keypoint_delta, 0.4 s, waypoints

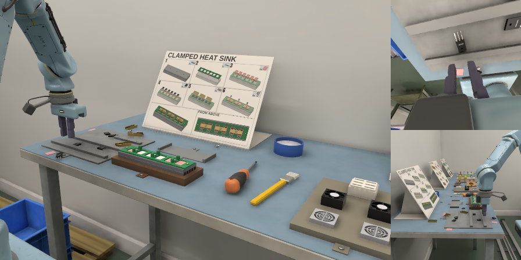R -375 290 943, 1 100 1, 85 0 -52, 21. Base. Camera 335, 0 28 96, 100 -2 0

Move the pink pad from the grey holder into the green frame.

R463506463501499509499499488 B500500500
